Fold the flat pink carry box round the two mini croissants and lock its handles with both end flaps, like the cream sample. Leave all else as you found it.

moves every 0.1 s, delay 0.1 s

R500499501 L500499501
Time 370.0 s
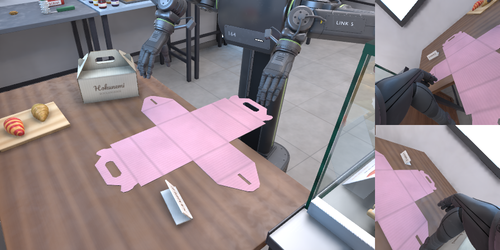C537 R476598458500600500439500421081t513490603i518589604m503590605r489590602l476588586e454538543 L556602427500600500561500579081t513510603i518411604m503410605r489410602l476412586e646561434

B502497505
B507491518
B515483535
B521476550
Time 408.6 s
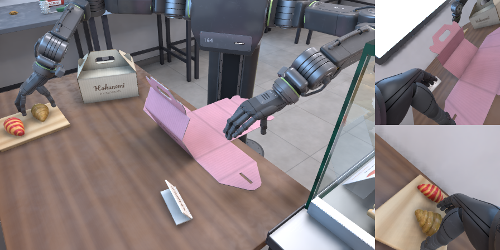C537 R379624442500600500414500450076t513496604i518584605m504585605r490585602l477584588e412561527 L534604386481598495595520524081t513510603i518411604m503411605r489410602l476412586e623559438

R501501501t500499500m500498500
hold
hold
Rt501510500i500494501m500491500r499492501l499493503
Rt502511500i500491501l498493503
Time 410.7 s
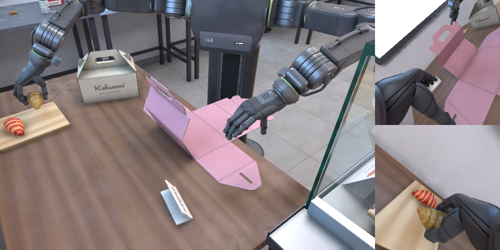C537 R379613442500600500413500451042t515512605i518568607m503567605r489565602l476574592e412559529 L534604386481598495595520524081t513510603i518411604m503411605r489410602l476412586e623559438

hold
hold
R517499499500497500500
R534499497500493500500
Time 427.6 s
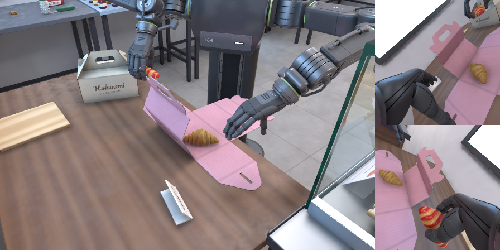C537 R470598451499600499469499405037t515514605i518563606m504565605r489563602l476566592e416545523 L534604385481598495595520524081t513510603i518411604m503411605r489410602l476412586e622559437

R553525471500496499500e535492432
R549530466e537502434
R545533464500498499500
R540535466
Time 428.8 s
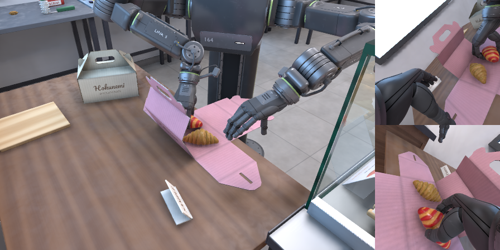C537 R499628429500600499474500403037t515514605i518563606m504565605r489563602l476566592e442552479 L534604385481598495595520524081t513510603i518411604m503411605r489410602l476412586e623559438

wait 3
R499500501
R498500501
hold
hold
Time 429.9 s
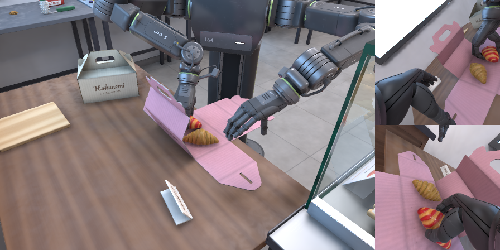C537 R499628429500600500474500403039t514513605i518565606m504566605r489565602l477568592e441552479 L534604385481598495595520524081t513510603i518411604m503411605r489410602l476412586e623559438

R498469503t499485500i500514500m500514500r500514500l500510498
R489467511500499500500t500490500l500508497e487479519
R477470520t501497500e478480529
R467478528
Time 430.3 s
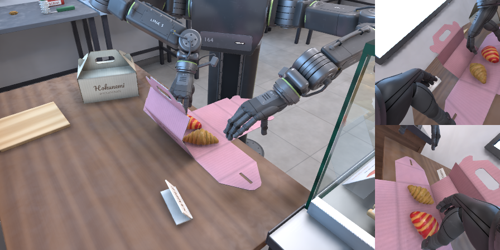C537 R496617432500600500475500403070t513498604i518580606m503580605r489580602l477580590e437545486 L534604385480598495595520524081t513510603i518411604m503411605r489410602l476412586e623559438

R462485532500499500500r500501500
R465491530
R472494525
R483497515
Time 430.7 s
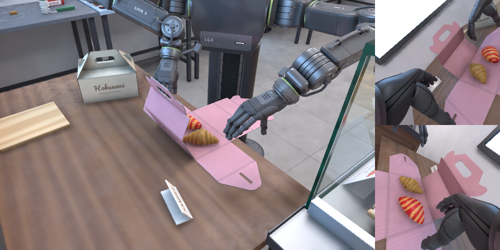C537 R484612442500600500476500403070t513498604i518580606m503581605r489581602l477581589e426544500 L534604385481598495595520524081t513510603i518411604m503411605r489410602l476412586e623559438

R492498507
hold
hold
hold
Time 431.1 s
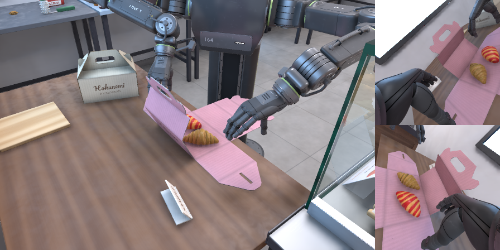C537 R482612444500600500476500403070t513498604i518580606m503581605r489581602l477581589e424544503 L534604385481598495595520524081t513510603i518411604m503411605r489410602l476412586e623559438

hold
R500496501e502493499 L500495502e499496500
R500489501e501486499 L500488501e499489500
R500480501e501479499 L500479501e499480499
R500472501e500474500 L500472501e499474499
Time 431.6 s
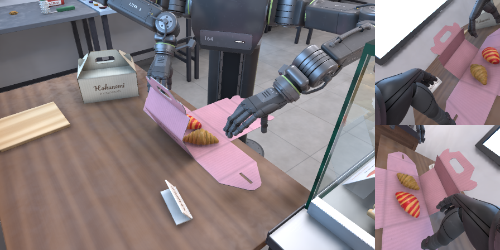C537 R482610444500600500476500403070t513498604i518580606m503581605r489581602l477581589e424542503 L534601385481598495595520524081t513510603i518411604m503411605r489410602l476412586e623557438

R500466501e500470501 L500467502e499471500
R500465501e500469502 L500466501e499470500
R500469501e500472501 L500469501e499472500
R500474501e500475499 L500473501e499475499
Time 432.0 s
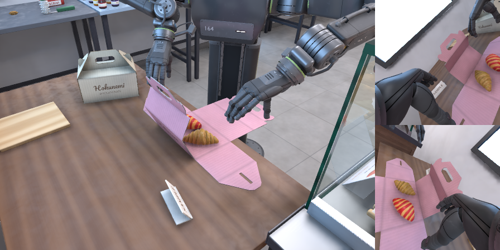C537 R482599444500600500476500403070t513498604i518580606m503581605r489581602l477581589e424532503 L534590385481598495595520524081t513510603i518411604m503411605r489410602l476412586e623548438

R500474501e500475499 L500474501e499475499
R500473501e500474499 L500473501e499474499
R500474501e500473499 L500473501e499474499
R501479502e501476497 L500478502e499475499
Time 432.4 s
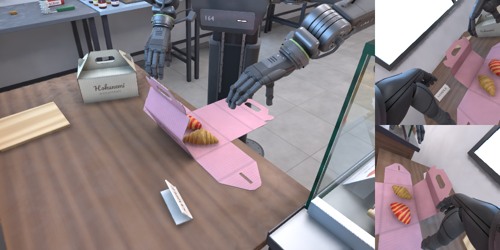C537 R481589444500600500476500403070t513498604i518580606m503581605r489581602l477581589e424523503 L534581385481598495595520524081t513510603i518411604m503411605r489410602l476412586e623538438

R501486501e501484497 L500486502e499483499
Re500492498
R500498501
hold
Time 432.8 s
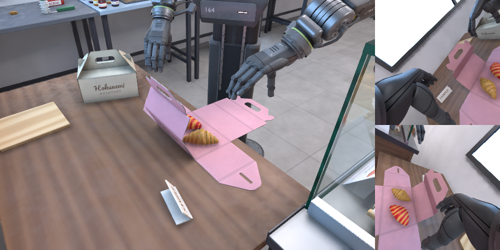C537 R482585444500600500476500403070t513498604i518580606m503581605r489581602l477581589e425516502 L534577386481598495595520524081t513510603i518411604m503411605r489410602l476412586e623531438

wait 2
B499501499
B493506492
B483515480
B472525467
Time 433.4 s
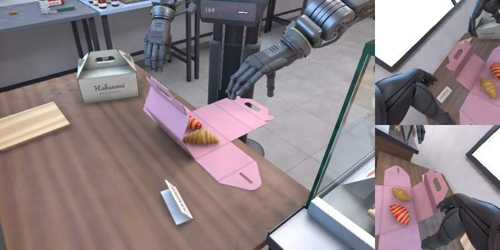C537 R482586446500600500474501403070t513498604i518580606m503581605r489581602l477581589e427516508 L533577386481598496595520522081t513510603i518411604m503411605r489410602l476412586e624531438

L505496504499500501500 B463532458
L505497503 B458537452
B456538450
B459537452
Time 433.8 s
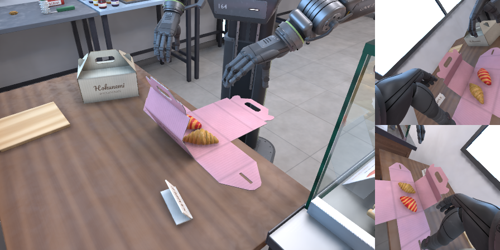C537 R489585463500600500463500407070t513498604i518580606m503581605r489581602l477581589e439516528 L533576399480598497597520512081t513510603i518411604m503411605r489410602l476412586e628531439

B464532458
B472525467
B482515479
B493506491
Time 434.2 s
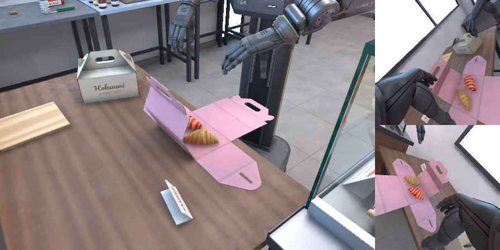C537 R498585481500600500452500412070t513498604i518580606m503581605r489581602l477581589e457516552 L534576411479598500598521499081t513510603i518411604m503411605r489410602l476412586e632532439

hold
hold
hold
hold
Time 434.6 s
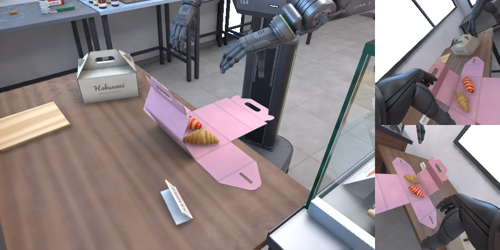C537 R498585482500600500450500413070t513498604i518580606m503581605r489581602l477581589e459516555 L533577412480598501598520497081t513510603i518411604m503411605r489410602l476412586e632532439

hold
hold
hold
R499501499t500499500i500501500 L501501502500499500500r500501500
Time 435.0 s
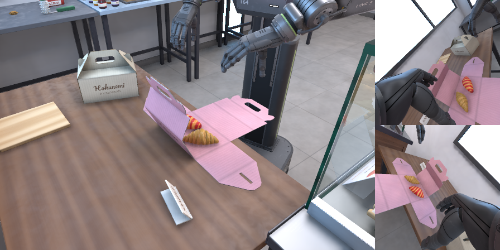C537 R499585483500600500450500413070t513498604i518580606m503581605r489581602l477581589e459516555 L534576412479598500598521497081t513510603i518411604m503411605r489410602l476412586e633531439

R497507494500498500500t500494500i500506499m500506500r500506500l499505497 L509507509499496503500t500495501i500506501m501506500r500506500l500504502
R494514487499496500500t500491499i500507499m500509500r500509500l499506497 L519514517497492507500t500490501i500510501m501510500r500511500l500508504
R492520482499495500500i500507499l499506497 L528521525496488510500t500489503i500506502m500505500r500506500l500505503
R491522480499495500500i500504499l499505497 L533525530496486513500t500498500i500501500m500501500r500501500l500498499
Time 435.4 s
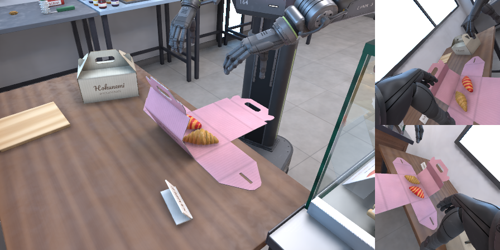C537 R498587481500600500452500412080t513493604i518585605m503586605r489586603l477583588e459518553 L536579414477597498597523501077t513506604i518417605m504416605r490416602l476416588e638532440

R491521481499495501500 L533526533497487513500t500498500i500501500m499500500r500502500l500499500e546512518
R491520482499495501500e499509492 L530525533498489513500t500486500i500509500m500505500l501503501e544531520
R492519482499495501500e502510487 L528524532498489513500t501470499i500514500m500510500e543545524
R491520481499495500500e502511487 L530526531497487513500t502463495i500518499m500511500e542548529
